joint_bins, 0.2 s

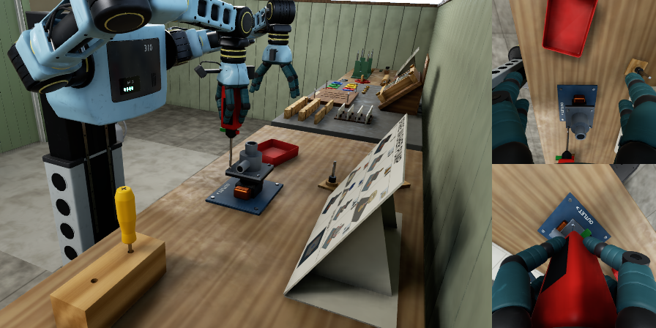R joints 120 13 -102 101 -61 80 127, 374 32 1077, 0 2 -100, -71 71 1, 17, tips 20 -16 129, 19 17 130, -19 18 130, -19 -17 130. L joints 110 72 -89 118 -75 104 48, 391 290 1101, 0 0 -100, 100 0 0, 112, tips 19 66 131, 19 -66 131, -19 -66 131, -19 66 131. Torso joints 714. Base. Camera 758 -763 1326, -36 85 -39, 91 41 5

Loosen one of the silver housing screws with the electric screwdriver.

128 128 128 128 128 128 128 6 128 128 128 128 128 128 128 128 128 128 128 128 128 128 128 128 128 128 128 255 128 128 128 128 128 128 128 128 128 128 128 128 128 128 128 128
